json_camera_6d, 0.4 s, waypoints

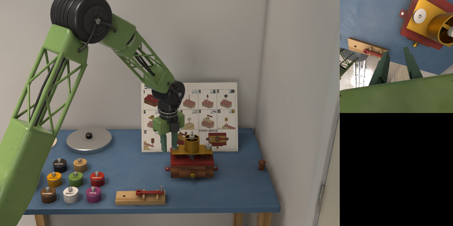R -2 135 1593, 1 89 46, 81 -28 51, 36. Base. Camera 1002, -1 -89 -46
{"arm": {"position": [-0.002, 0.135, 1.593], "rotation": [-0.583, -0.370, 0.723, 0.812, -0.279, 0.512], "gripper": 0.036}, "base": [0.000, 0.000, 0.000]}

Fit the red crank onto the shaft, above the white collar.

{"arm": {"position": [-0.066, 0.200, 1.558], "rotation": [-0.928, -0.167, 0.333, 0.373, -0.429, 0.822], "gripper": 0.036}, "base": [0.000, 0.000, 0.000]}
